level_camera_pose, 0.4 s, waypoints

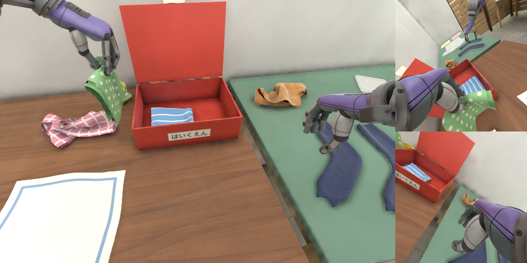R 259 298 271, 0 100 0, -9 0 100, 42, tips 15 18 124, 21 76 126, 4 75 125, -13 76 122. L -224 218 423, 0 100 0, -99 0 -16, 0, tips 14 -35 125, 22 -50 126, 4 -50 125, -13 -47 121. Base. Head 6 46. Camera 431, 0 72 70, 100 0 0
R565575318500600500491500600042t500500500i500500500m500500500r500500500 L444555356500600500401500484000t500500500i500500500m500500500r500500500 B500500500 E500500

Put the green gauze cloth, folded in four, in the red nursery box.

Rm500501500 L445565356494600499401494484000t502482494i499508497m500505498
